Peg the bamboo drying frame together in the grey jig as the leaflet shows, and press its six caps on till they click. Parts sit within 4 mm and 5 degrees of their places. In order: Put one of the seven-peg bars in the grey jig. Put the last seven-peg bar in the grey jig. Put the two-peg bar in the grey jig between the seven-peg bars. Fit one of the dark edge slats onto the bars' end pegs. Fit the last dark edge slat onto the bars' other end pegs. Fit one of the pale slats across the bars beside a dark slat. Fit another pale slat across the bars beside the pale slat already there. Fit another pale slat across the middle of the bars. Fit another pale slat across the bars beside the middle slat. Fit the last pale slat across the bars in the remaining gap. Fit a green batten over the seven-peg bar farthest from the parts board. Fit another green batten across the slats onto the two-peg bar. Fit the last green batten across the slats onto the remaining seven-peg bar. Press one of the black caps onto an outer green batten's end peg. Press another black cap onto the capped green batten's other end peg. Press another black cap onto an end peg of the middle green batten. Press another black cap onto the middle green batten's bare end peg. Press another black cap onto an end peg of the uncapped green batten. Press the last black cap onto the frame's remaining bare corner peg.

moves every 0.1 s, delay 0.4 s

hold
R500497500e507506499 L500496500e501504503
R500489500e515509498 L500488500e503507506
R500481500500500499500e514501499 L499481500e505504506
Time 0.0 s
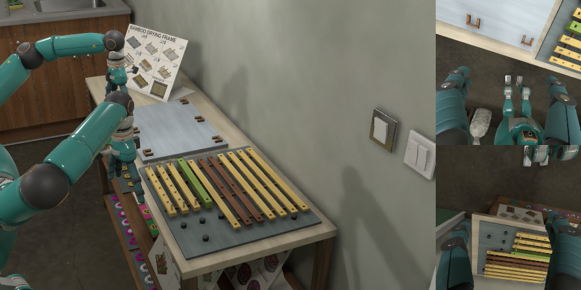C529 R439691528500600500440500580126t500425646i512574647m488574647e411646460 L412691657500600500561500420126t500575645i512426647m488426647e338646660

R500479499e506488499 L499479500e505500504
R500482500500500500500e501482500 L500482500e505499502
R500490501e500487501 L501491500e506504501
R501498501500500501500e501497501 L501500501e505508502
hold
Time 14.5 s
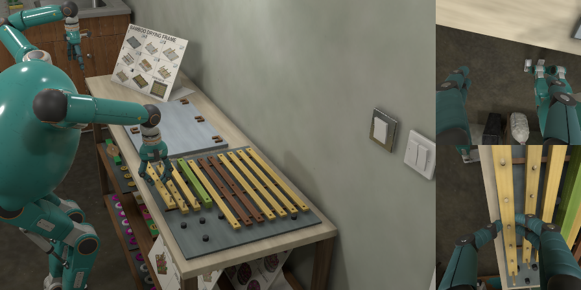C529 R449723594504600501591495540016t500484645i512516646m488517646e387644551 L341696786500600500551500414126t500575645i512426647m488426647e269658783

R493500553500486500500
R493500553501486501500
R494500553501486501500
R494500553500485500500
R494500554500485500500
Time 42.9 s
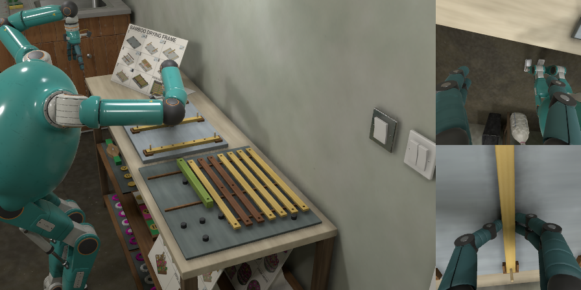C529 R450736712497600505462495592021t500482645i512520647m488520647e459688636 L341696786500600500551500414126t500575645i512426647m488426647e269658784

hold
Rt500498501m500499500
Rt500498501
hold
Rt500497501
R500498500t500499501i500498500m500499500
R500493500t500503500i500495499m500496499
R501483498500501500500t500508498i500493498m500494498e501488498
R504472493500504500500t500500501i500499500m500500501
R509470483500508500500t500497501i500502501m500502501
R516477469499514500500t500496501i500503501
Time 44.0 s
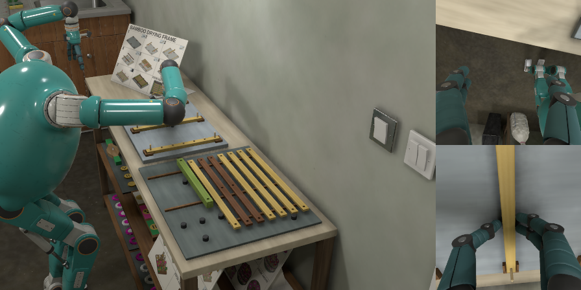C529 R450734712497600504462495592020t500481645i512518646m488518646e459687636 L341696786500600500551500414126t500575645i512426647m488426647e269658783

R523485458499517500500
R525494454499518501500
R525499453499519501500
R525500453498519500500e494491454
R526500453498518500500e492490457
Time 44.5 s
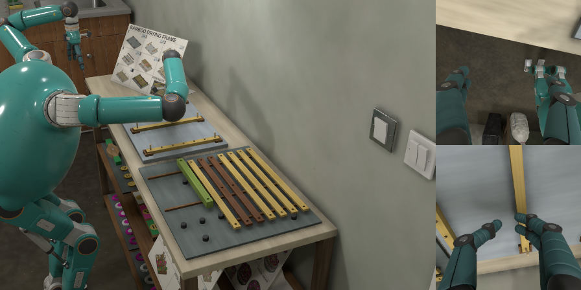C529 R458722697498600504484495599021t500480645i512519647m488519647e460680625 L341696786500600500551500414126t500575645i512426647m488426647e269658783

R526500453499518501500
R525500453499519501500
R526499453499519500500
R525500454498518500500
R525500454498518500500
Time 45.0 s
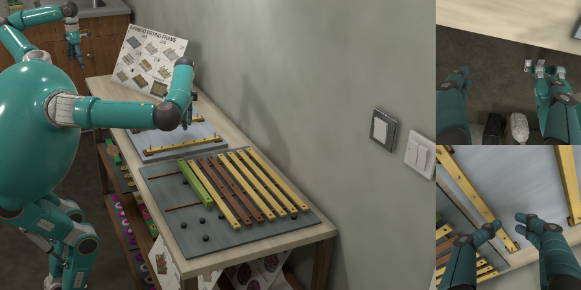C529 R471722674498600503515497599022t500480645i512519647m488519647e457677600 L341696786500600500551500414126t500575645i512426647m488426647e269658783

R526500453499519500500
R526500453499518500500
R526500453499518500500
R526500454499518500500
R525500454499519500500
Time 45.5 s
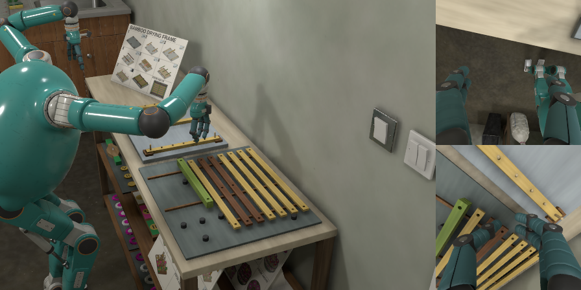C529 R485722648499600502549499587022t500480645i512519647m488519647e449672583 L341696786500600500551500414126t500575645i512426647m488426647e269658783

R525500453498519500500e491492490
R526501453498518500500e494493494
R526503455499518500500
R522512462499517500500
R515523474499515500500
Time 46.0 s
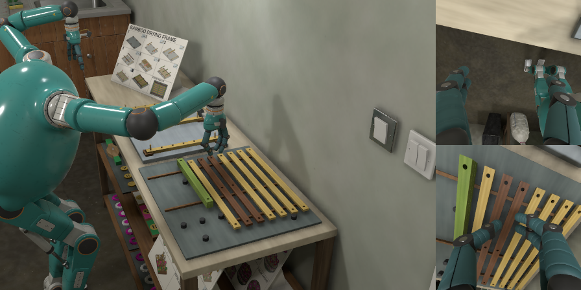C529 R500722620498600500578502563022t500480645i512519647m488519647e443668574 L341696786500600500551500414126t500575645i512426647m488426647e269658783

R508527486499512500500
R503520494499508500500
R501511499
R500504500
R500501500
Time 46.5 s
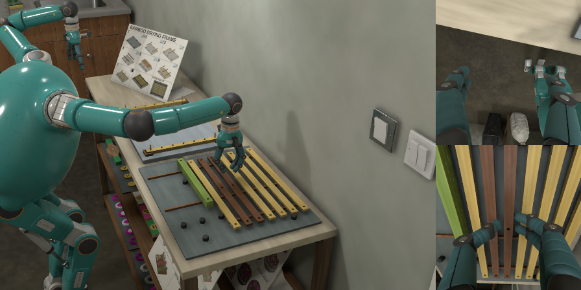C529 R508731605497600499592503539022t500480645i512519647m488519647e442670573 L341696786500600500551500414126t500575645i512426647m488426647e269658783

hold
R500500500500501500500
hold
hold
R500502501
R500505501
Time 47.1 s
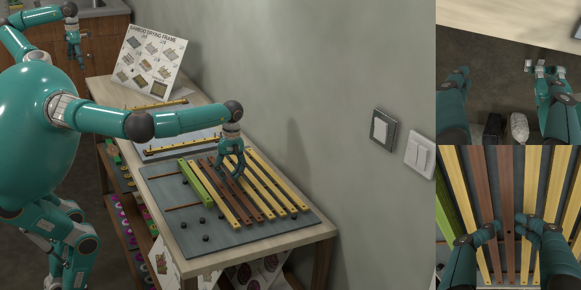C529 R508733605498600498593503538022t500480645i512519647m488519647e442670573 L341696786500600500551500414126t500575645i512426647m488426647e269658783

R500508501
R500508500
hold
hold
R500500500
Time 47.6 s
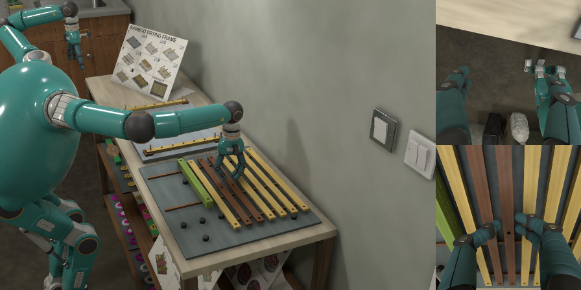C529 R509735605498600498593503537022t500480645i512519647m488519647e442671574 L341696786500600500551500414126t500575645i512426647m488426647e269658784

hold
Rt500496500i500504500m500504500
Rt500492500i500508500m500508500
hold
hold
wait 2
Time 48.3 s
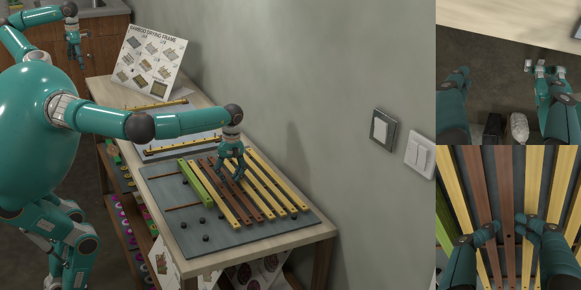C529 R508736605497600498593503537025t500478645i512520647m488520647e443671573 L341696786500600500551500414126t500575645i512426647m488426647e269658784

hold
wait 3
R499504500501500496500t500505500i500495500m500495500
R499507500502500494500
R499505499502500496500i500495500m500495500
Rt500502499i500498499m500497499
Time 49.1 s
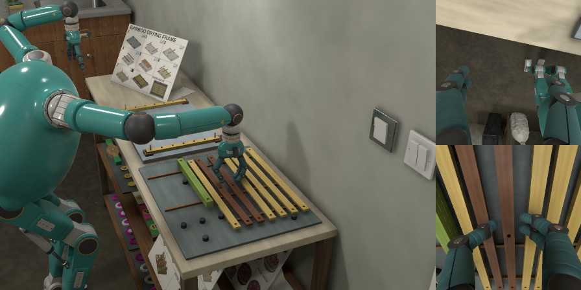C529 R508736605498600498593503537037t500472645i512527647m488526647e443671573 L341696786500600500551500414126t500575645i512426647m488426647e269658783

Rt500507498i500494498m500494498
Rt500512496i500491497m500491497
Rt500500501i500500501m500500501
Rt500496502m500503502
Rt500501500i500500501m500499500
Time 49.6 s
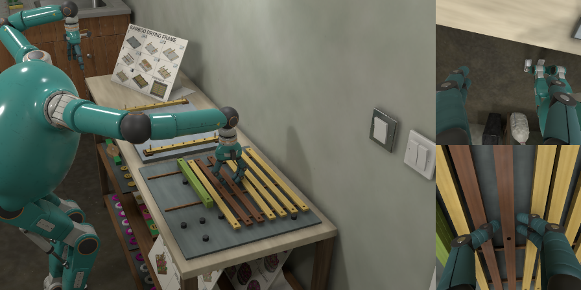C529 R508738605503600501593497537024t500479644i512520646m488520646e440670571 L341696786500600500551500414126t500575645i512426647m488426647e269658783

Rt500514495i500489496m500489496
Rt500524489i500481492m500480492
Rt500525488i500480492m500479492
R500499500i500480492
R500494500t500524488m500480492
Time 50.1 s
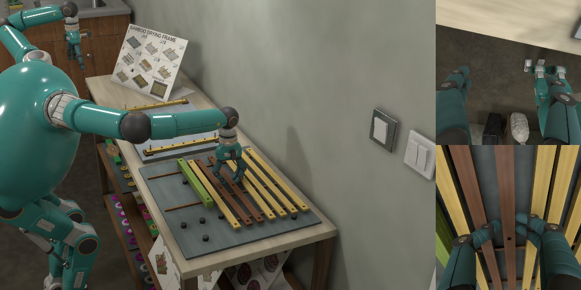C529 R508738605503600501593497537021t500481645i512519646m488519646e440670571 L341696786500600500551500414126t500575645i512426647m488426647e269658784

R500487500
R499475500
R497465503
R487463514
R476468525
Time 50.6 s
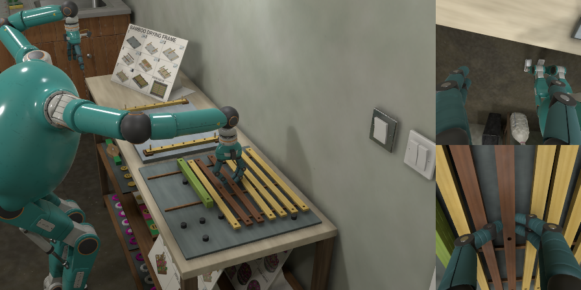C529 R508736605503600501593497537016t500484644i512517645m488517646e440669571 L341696786500600500551500414126t500575645i512426647m488426647e269658783

R468481533
R464492538
R462498540
R462500541
R462501541
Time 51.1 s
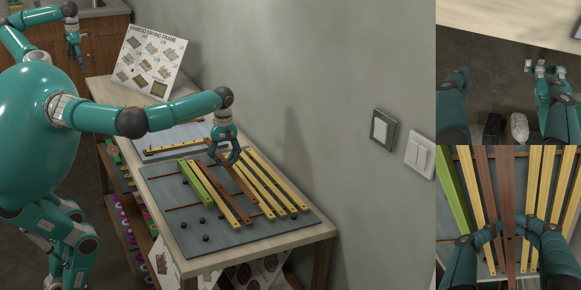C529 R501719612504600501593496537016t500484644i512517645m488517646e437664569 L341696786500600500551500414126t500575645i512426647m488426647e269658784

R463500540500500500500e510503510
R463500540e513504514
R462500540
R462501540
R463500540
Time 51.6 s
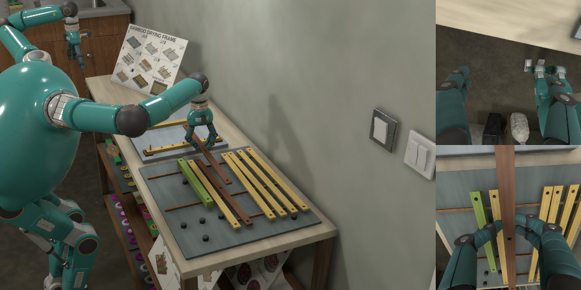C529 R479718637504600501593496537016t500484644i512517645m488517646e439664571 L341696786500600500551500414126t500575645i512426647m488426647e269658784

R463500540
R463500541
R463500541
R463500540
R463500540e516507551
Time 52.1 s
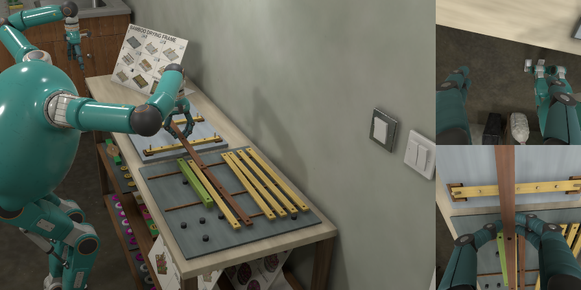C529 R458718659504600501593496537016t500484644i512517645m488517646e450670584 L341696786500600500551500414126t500575645i512426647m488426647e269658784

R463500540e512504555
R462500541e508496555
R462500541e503489555
R463500540e499492555
R464501539500499501500e494497557
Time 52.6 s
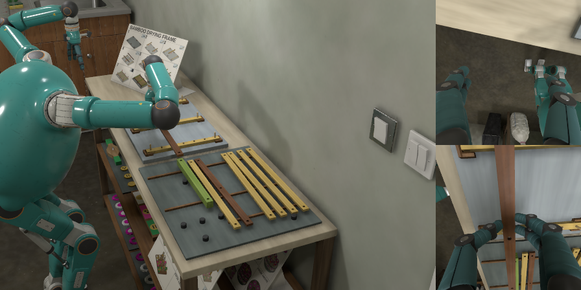C529 R438718681504600501593496537016t500484644i512517645m488517646e459675612 L341696786500600500551500414126t500575645i512426647m488426647e269658784

R468507534
R475511528
R485513516
R494512507
R499508501
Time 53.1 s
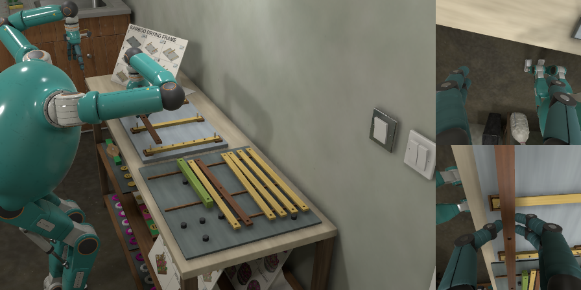C529 R420719701504600500593497538016t500484644i512517645m488517646e458673641 L341696786499600500551500414126t500575645i512426647m488426647e269658784

R500502500
hold
hold
R500502500499500499500
R500506500
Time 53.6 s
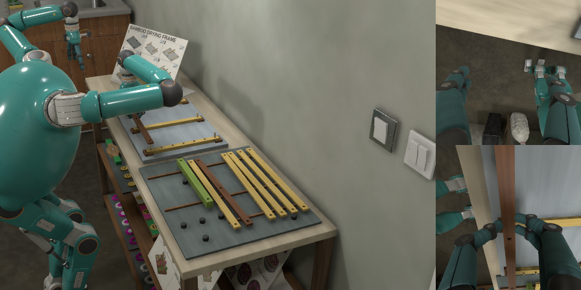C529 R414725707503600500593497538016t500484644i512517645m488517646e457675647 L341696786500600500551500414126t500575645i512426647m488426647e269658783

R500509500499500499500
R500511500
R500511500
R500511500
R500511500
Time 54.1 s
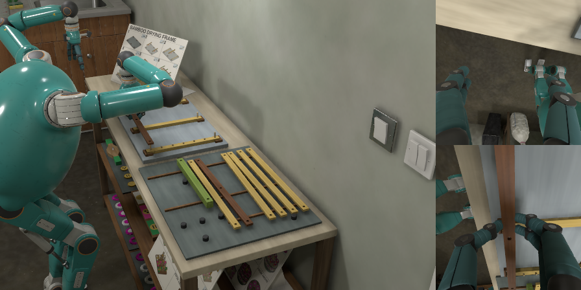C529 R414727707505600499592496538016t500484644i512517645m488517646e457676648 L341696786500600500551500414126t500575645i512426647m488426647e269658783

R500511500
hold
R499502500
hold
R500500500
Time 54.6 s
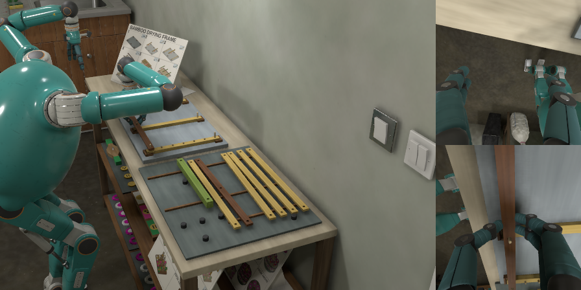C529 R414733707505600499592496538016t500484644i512517645m488517646e457680648 L341696786500600500551500414126t500575645i512426647m488426647e269658783

Rt500518492i500486495m500484494
Rt500506498i500495499m500494499
Rt500499500i500501500m500501500
Rt500499500i500501500m500501500
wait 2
R500495500
R501488499
R505479494
R511474486t500501499m500499499
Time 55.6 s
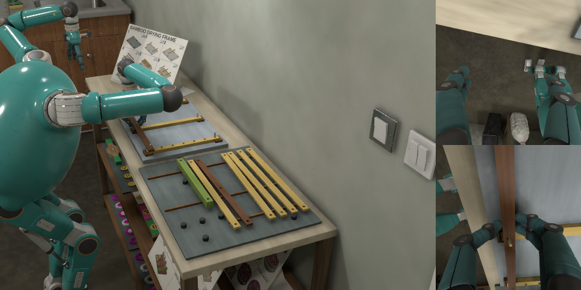C529 R414733707505600499592496538020t500481644i512519646m488519646e457680648 L341696786500600500551500414126t500575645i512426647m488426647e269658783

R520478474i500499499
R528486465t500499500i500500499m500501500
R532494459t500498501i500501500
R533498458t500497502i500502501m500502501
R533500458
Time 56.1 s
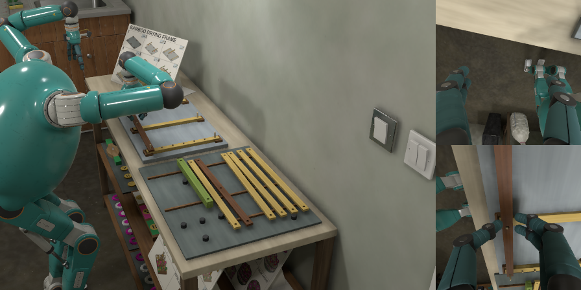C529 R419723701505600499592496538019t500482644i512518646m488518646e459675640 L341696786500600500551500414126t500575645i512426647m488426647e269658783

R534500459500499500500t500498501e492493440
R534500459m500501500e487491442
R533500458e483491445
R533500459e480491449
R533500459e477490454
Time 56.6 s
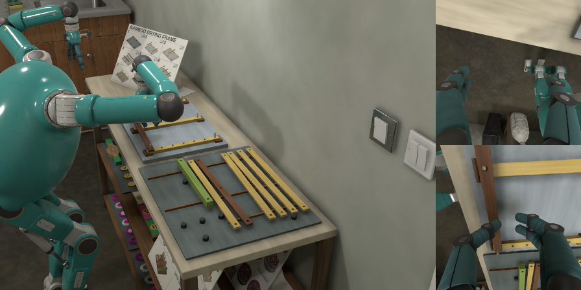C529 R439721676504600500592496539023t500479645i512520646m488520646e459673608 L341696786500600500551500414126t500575645i512426647m488426647e269658783

R533500459500500500500e474486458
R533500459
R534499459500499500500
R534500459
R533500458
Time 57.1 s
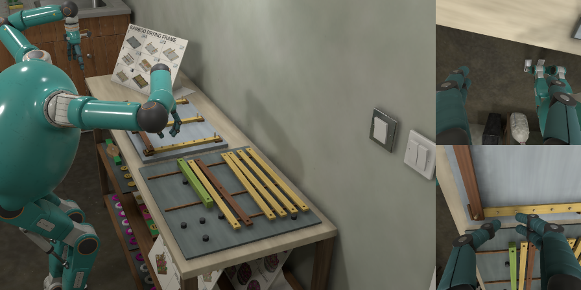C529 R456722655504600500592496539024t500479646i512520646m488520646e447667581 L341696786500600500551500414126t500575645i512426647m488426647e269658783

R533500459500500500500
R534500459
R534500459
R534500459
R534500459500499500500
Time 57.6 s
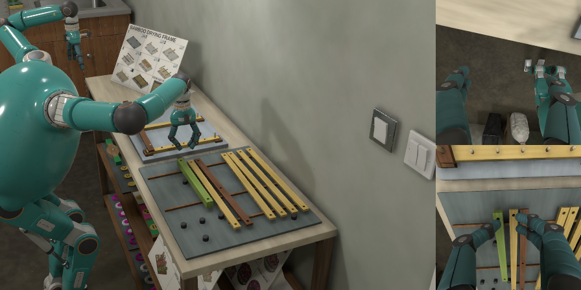C529 R474721632504600500592497539024t500479646i512520646m488520646e434660567 L341696786500600500551500414126t500575645i512426647m488426647e269658783

R533503459
R531508462
R523519472500500499500
R514527484
R507524492
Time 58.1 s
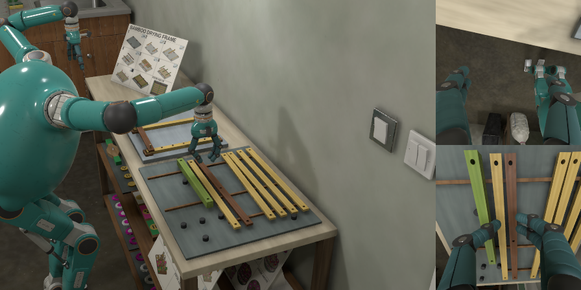C529 R494722607503600501592497540024t500479646i512520646m488520646e430659565 L341696786500600500551500414126t500575645i512426647m488426647e269658783

R503516498
R500508500
hold
hold
hold
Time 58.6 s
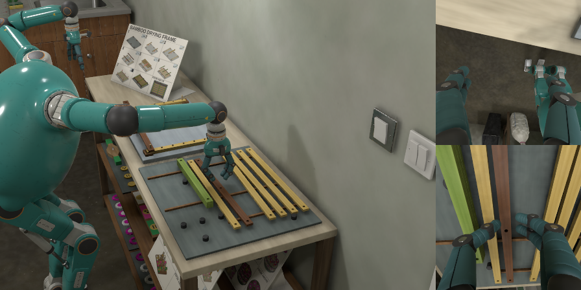C529 R499732601504600501591496540024t500479646i512520646m488520646e432661565 L341696786500600500551500414126t500575645i512426647m488426647e269658783

R500501501
R500503501
R500504501
R500504500
R500503500
R501502500
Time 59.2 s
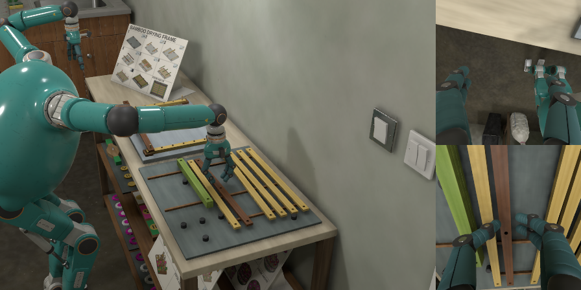C529 R499734601504600500591496540024t500479646i512520646m488520646e432661565 L341696786500600500551500414126t500575645i512426647m488426647e269658784

R504501502
R507501503
R508501504
R507501503
R501499500
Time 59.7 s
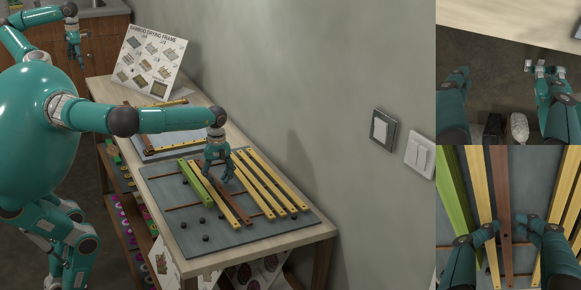C529 R500735601504600500591496540024t500478646i512520646m488520646e433662566 L341696786500600500551500414126t500575645i512426647m488426647e269658784

R495499498
R495504498
R498509498
R500508499
hold
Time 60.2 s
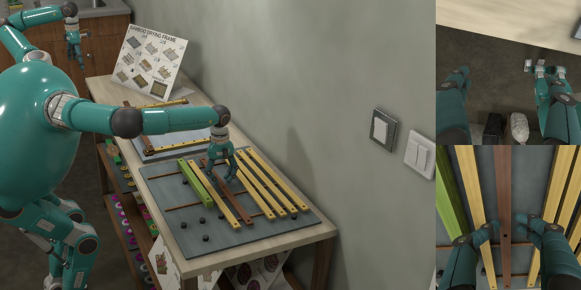C529 R501735602504600500591496540024t500478646i512520646m488520646e434663566 L341696786500600500551500414126t500575645i512426647m488426647e269658784

hold
hold
Rt500505500i500496500m500496500
hold
Rt500505500m500496500
Rt500500499i500501500m500495500
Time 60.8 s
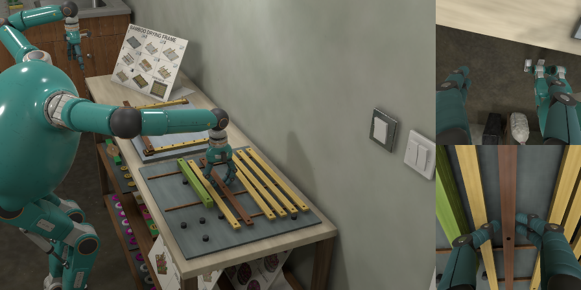C529 R501738601504600500591496540024t500479646i512520646m488520646e434663566 L341696786500600500551500414126t500575645i512426647m488426647e269658784

Rt500506498i500496499m500496499
Rt500517493i500487496m500489496
Rt500527487i500480492m500482492
Rt500528485i500479491m500479490
R500497500i500478491m500478490
R500492500t500527486
